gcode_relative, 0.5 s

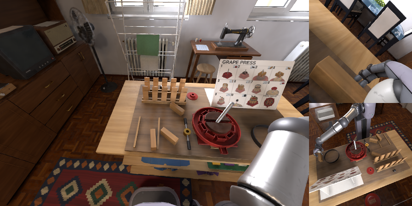R 307 -748 50, 14 -1 -99, -9 -100 0, 42, tips 13 11 105, 20 67 106, 5 65 106, -8 34 55. Base. Head -1 48. Camera 130 -4 584, 67 -1 -74, -1 -100 0

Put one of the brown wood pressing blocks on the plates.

G91 G1 X0.0 Y0.0 Z0.0 A0.0 B0.0 C0.0 S30.9
M100 (thumb) 0.0 6.2 -0.2
M100 (index) 0.0 -5.9 -0.4
M100 (middle) 0.0 -6.8 -0.2
M100 (ring) -1.0 0.0 -0.2
